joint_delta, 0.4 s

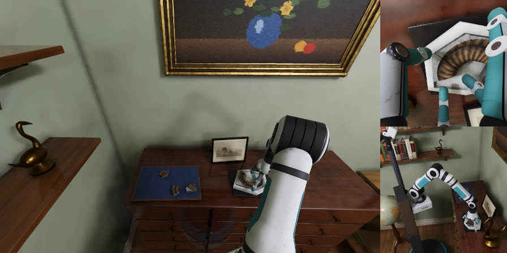R joints 47 36 99 0 45 -54, 438 -406 65, 0 0 -100, 99 11 0, 68, tips 0 -42 147, 95 -31 143, 24 34 147, -24 34 147, -100 -33 140. Torso joints 898. Base. Camera 26 156 813, 78 -26 -56, -31 -95 0

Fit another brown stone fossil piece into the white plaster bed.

R448447560500493675507t500497500i517495487m502503500r498502500l491497493 B500500500
